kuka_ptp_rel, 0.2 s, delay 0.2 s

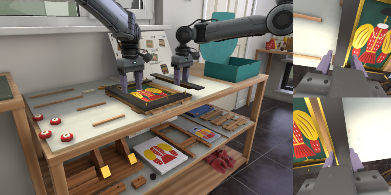R joints -9 13 -45 102 -36 -86 48, 215 -23 70, 0 0 -100, 58 -82 0, 43. L joints -52 18 -20 124 14 -69 48, 97 201 81, 0 0 -100, 58 -82 0, 57. Torso joints 625. Base. Camera -636 174 326, 93 -4 -36, -5 -100 -1

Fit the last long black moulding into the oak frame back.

R: PTP_REL {A1 1.84, A2 -1.70, A3 -2.06, A4 -2.12, A5 1.10, A6 -0.39, A7 0.56}
R: GRIP(30.6)
L: PTP_REL {A1 -0.02, A2 -0.02, A3 0.07, A4 0.02, A5 -0.05, A6 -0.01, A7 -0.01}
